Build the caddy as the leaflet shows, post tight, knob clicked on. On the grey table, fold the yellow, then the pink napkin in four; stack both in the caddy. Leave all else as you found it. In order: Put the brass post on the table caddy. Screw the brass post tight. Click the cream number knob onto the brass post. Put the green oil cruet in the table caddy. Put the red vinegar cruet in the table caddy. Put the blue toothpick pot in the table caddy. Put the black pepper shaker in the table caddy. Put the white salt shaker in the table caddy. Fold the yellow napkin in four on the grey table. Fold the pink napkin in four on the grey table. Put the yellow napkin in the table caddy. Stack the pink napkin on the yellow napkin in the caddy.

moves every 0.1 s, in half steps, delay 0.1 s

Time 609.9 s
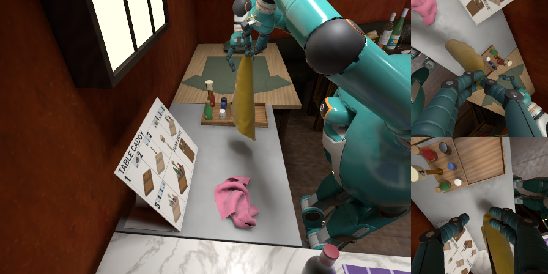C538 R530600498498599486593497464034t500473645i512525646m488525646e593566541 L531566447482592536444461573000t500506646i512500646m488496648e553536358

L508496491486536509500
L509494489488536511500
L509494489489534509500
L508496488488534508500
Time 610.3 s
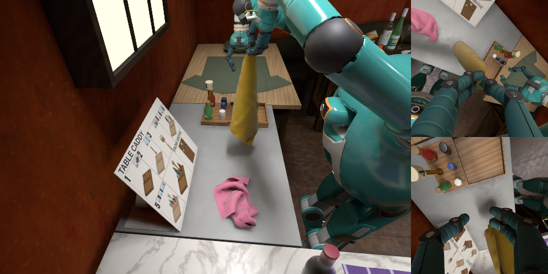C538 R530600498498599486593497464034t500473645i512525646m488525646e593566541 L533565445484594531469466589000t500506646i512500646m488496648e553536359

L508498488488536508500
L508498491491536508500
L508498491492534506500
Re497508500 L505500494495522503500
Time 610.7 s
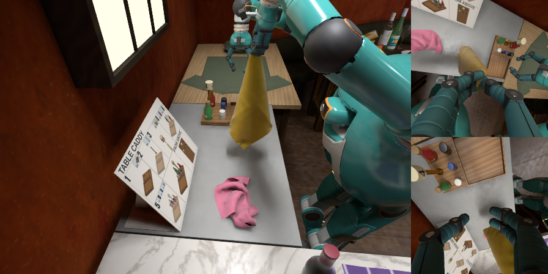C538 R530600498498599486593497464034t500473645i512525646m488525646e593566541 L535564443486595527495472596000t500506646i512501646m488496648e553537359

Re492524501
Re487532499
R499502502e486532498
Re484534497
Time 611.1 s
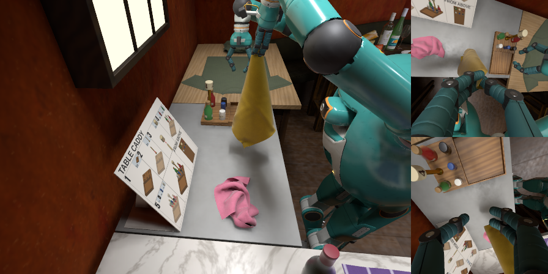C538 R530600498498599486593497464034t500473645i512525646m488525646e591570541 L535564442487596526505475597000t500506646i512501646m488496648e553537359

Re481538494 Li500510495
R504502498497500500500e489536498 L501498498500504500500
R515512497492500503500 L504498495497518503500e503496497
R529524494485500505500 L508500491493532505500
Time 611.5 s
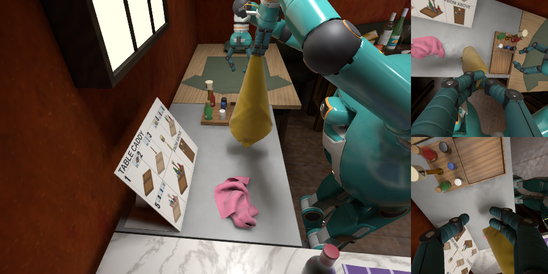C538 R530600498498599485593496464034t500473645i512525646m488525646e588577540 L535564442487596526506475597000t500506646i512501646m488496648e553537359

R545534491475502507500 L511498491492538506500
R556548488468502509500 L508504491493538505500
R558548484465500512500 L508500491493536505500
R557546480465500512500 L509498489493536505500
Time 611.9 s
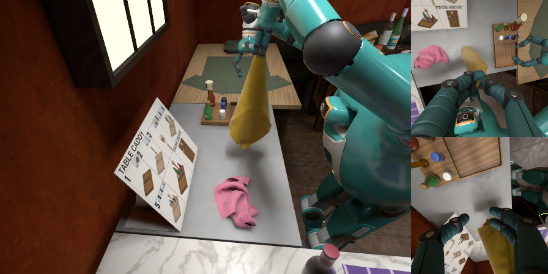C538 R540609495491594466593496464034t500473645i512525646m488525646e609582550 L537564440491597524535481592000t500506646i512501646m488496648e552538359

R548542478470502511500 L508500491493532505500
R541536477472502510500 L505500491495528503500
R532532478475500510500e574458503 L504500493495526503500e499502502
R523526480479500509500e552458498 L504500495496520505500
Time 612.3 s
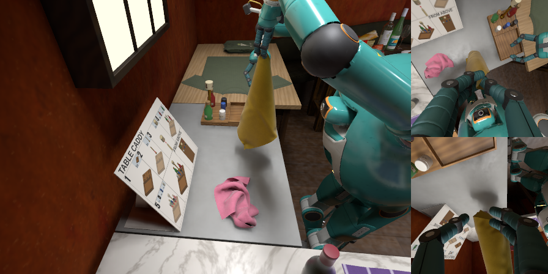C538 R549617491484584449593496464034t500473645i512525646m488525646e625578553 L539564438492597521554486583000t500506646i512501646m488496648e552539359

R519522482483500507500 L504500495497516503500
R516518482485500508500 L504498495497516503500
R516522482483500507500e525492498 L502502494496516502500
R521530476479502509500 L505500494495522503500
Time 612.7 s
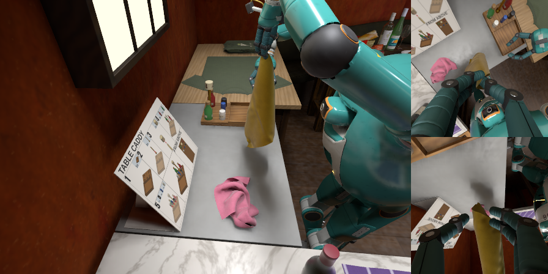C538 R554622486479576438594498465034t500473645i512525646m488525646e634569552 L539564437493598520565489575000t500506646i512501646m488496648e551539359

R529540470474502512500 L507500492495532503500
R531536471475502513500 L508500494493536505500e504494498
R524526476481502510500e540580503 L508500491492538506500e510484495
R515516486488502505500 L509498489493538505500e507490495
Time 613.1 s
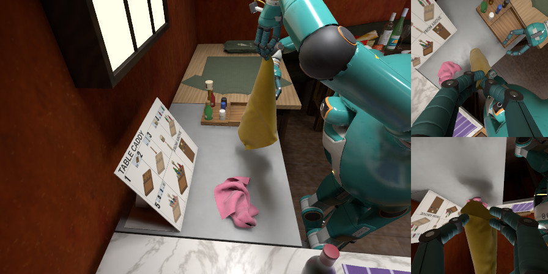C538 R559629479472561426593500464034t500473645i512525646m488525646e644588555 L541564435494598516582495557000t500506646i512501646m488496648e552537359

R505508494 L508502488493536505500e504494495
L507498492495530506500e508488494
L505498494496522505500e510486495
L503502497497512500500e504494498
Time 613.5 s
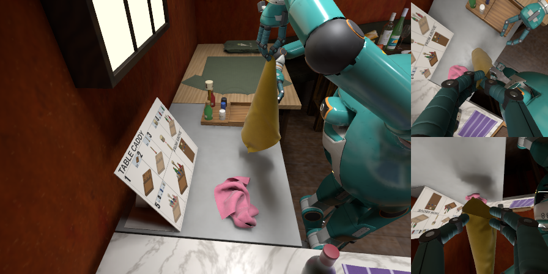C538 R560630478470557424593500463034t500473645i512525646m488525646e645591554 L543564433494599513593501537000t500506646i512501646m488496648e553536358

L501498498
hold
hold
hold
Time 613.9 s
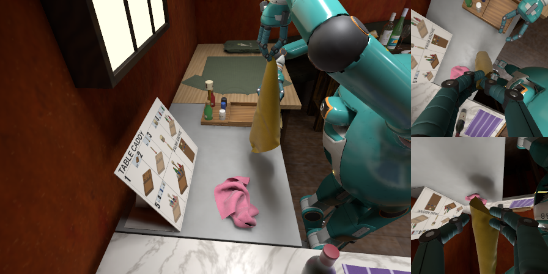C538 R561630478470557424593500463034t500473645i512525646m488525646e645591554 L543564432494599512595501532000t500506646i512501646m488496648e554535357

hold
hold
hold
hold
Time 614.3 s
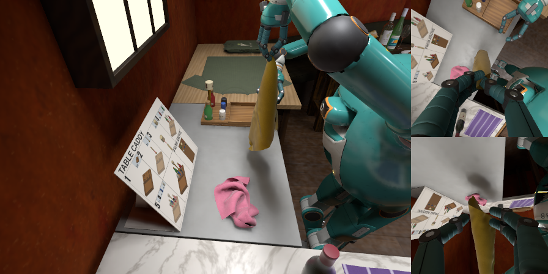C538 R561630478470557424593500463034t500473645i512525646m488525646e645591554 L543564432494599513595501532000t500506646i512501646m488496648e554535357

hold
hold
hold
hold
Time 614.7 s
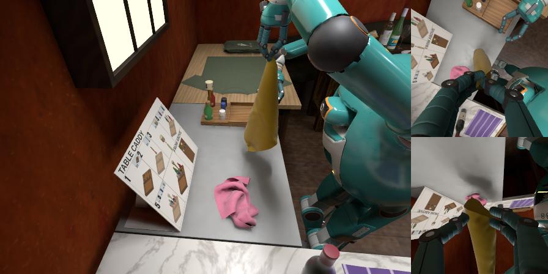C538 R561630478470557424593500463034t500473645i512525646m488525646e645591554 L543564432494599513595501532000t500506646i512501646m488496648e554535357

hold
hold
hold
hold
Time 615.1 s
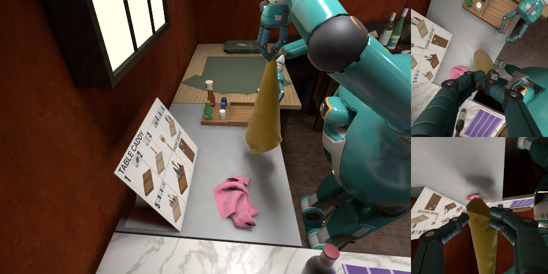C538 R561630478470557424593500463034t500473645i512525646m488525646e645591554 L543564432494599513595501532000t500506646i512501646m488496648e554535357

hold
hold
hold
hold
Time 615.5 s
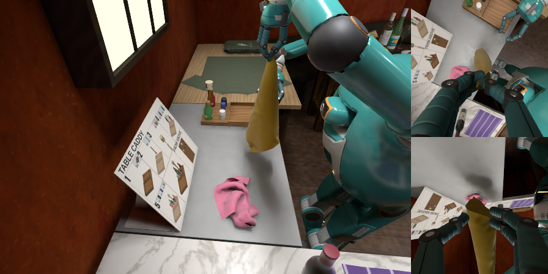C538 R561630478470557424593500463034t500473645i512525646m488525646e645591554 L543564432494599513595501532000t500506646i512501646m488496648e554535357

hold
hold
hold
hold
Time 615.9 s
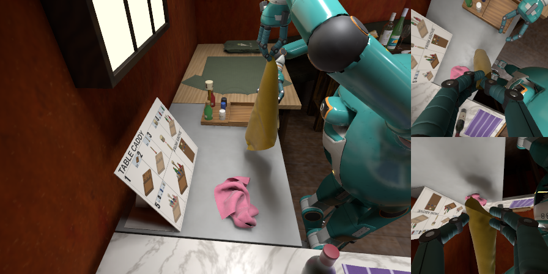C538 R561630478470557424593500463034t500473645i512525646m488525646e645591554 L543564432494599513595501532000t500506646i512501646m488496648e554535357

hold
hold
hold
hold
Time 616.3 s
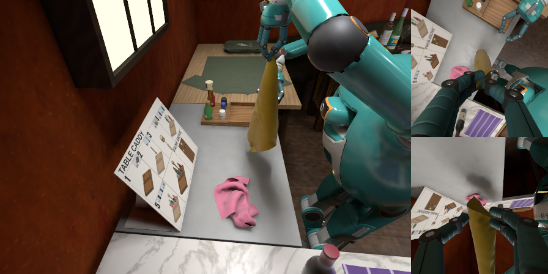C538 R561630478470557424593500463034t500473645i512525646m488525646e645591554 L543564432494599513595501532000t500506646i512501646m488496648e554535357

hold
hold
hold
hold
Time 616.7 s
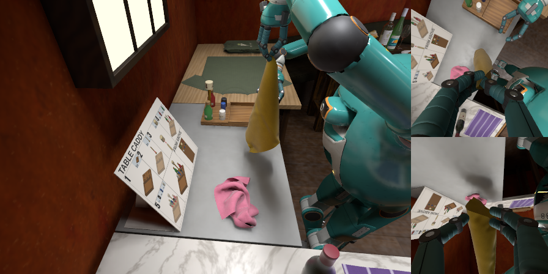C538 R561630478470557424593500463034t500473645i512525646m488525646e645591554 L543564432494599513595501532000t500506646i512501646m488496648e554535357

hold
hold
hold
hold
